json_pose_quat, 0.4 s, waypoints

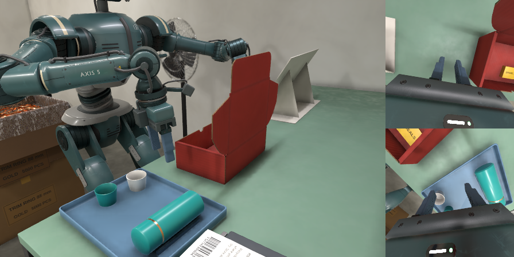R 505 -237 120, 5 10 -99, 92 -39 0, 70. L 508 243 118, 35 -1 -94, -3 -100 0, 26. Base. Camera 934 -671 401, -57 74 -35, 80 60 -3
{"right": {"position": [0.505, -0.237, 0.120], "rotation": [0.029, -0.833, -0.551, -0.048], "gripper": 0.070}, "left": {"position": [0.508, 0.243, 0.118], "rotation": [0.002, 0.984, -0.017, 0.178], "gripper": 0.026}, "base": [0.000, 0.000, 0.000]}

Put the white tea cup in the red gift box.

{"right": {"position": [0.453, -0.266, 0.121], "rotation": [0.034, -0.742, -0.669, -0.038]}}
